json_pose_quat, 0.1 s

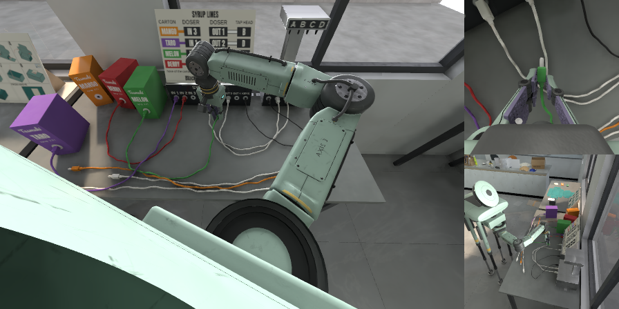R 648 285 92, 21 -1 -98, 0 -100 1, 15. Base. Head 24 57. Camera 220 29 548, 50 22 -84, 41 -91 0
{"arm": {"position": [0.648, 0.285, 0.092], "rotation": [0.005, 0.995, -0.001, 0.104], "gripper": 0.015}, "base": [0.000, 0.000, 0.000], "head": [0.419, 0.993]}

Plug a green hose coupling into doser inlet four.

{"arm": {"position": [0.672, 0.340, 0.090], "rotation": [-0.012, 0.989, 0.107, 0.106], "gripper": 0.009}, "head": [0.421, 0.991]}
